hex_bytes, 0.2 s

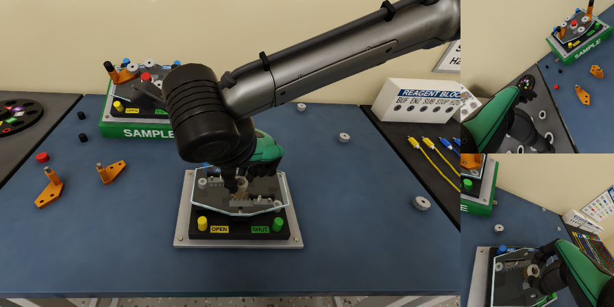R 34 299 253, 2 100 1, 59 -2 81, 21, tips 15 27 125, 24 63 126, 6 63 126, -10 42 58, -21 41 53. L -441 225 212, 0 100 0, 10 0 -100, 96, tips 15 12 123, 21 -106 124, 4 -106 125, -13 -107 122, -28 -104 102. Base. Head -16 32. Camera 379, 4 69 73, 100 -6 0

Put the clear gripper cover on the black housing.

801802831800800800EFF8008008008008008008008008007F58057F07FB80C7F7800800800800800800000800800800800800800800800800800800800800800800800800800800800
